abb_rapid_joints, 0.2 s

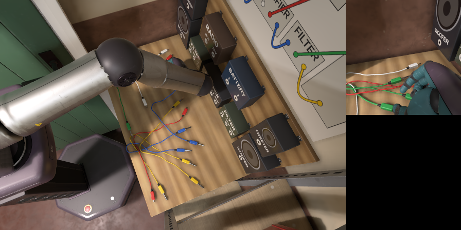R joints -4 81 -6 57 -118 -71 97, 567 183 77, -57 30 -77, 47 88 -1, 11, tips 15 28 124, 15 65 125, 6 43 74, -10 40 66, -22 39 60. Torso joints 840. Base. Camera 404 -233 892, 15 27 -95, 92 -38 4
MoveAbsJ [-4.4,81.2,-5.6,57.1,-118.4,-71.3,97.5], vmax, fine, tool0;
g_MoveTo 11.3;
Set_thumb [14.6,28.1,124.4];
Set_index [14.9,65.4,125.3];
Set_middle [6.5,43.4,73.9];
Set_ring [-10.0,40.1,65.8];
Set_little [-21.5,39.0,59.7];
Set_torso [839.7];
Set_base [0.0,0.0,0.0];

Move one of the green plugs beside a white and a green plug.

MoveAbsJ [-4.5,81.7,-5.3,57.8,-118.1,-70.8,96.1], vmax, fine, tool0;
Set_thumb [14.7,27.8,124.5];
Set_index [14.8,64.9,125.2];
Set_middle [6.3,43.3,73.2];
Set_ring [-10.0,40.1,65.9];
Set_little [-20.7,39.3,59.4];
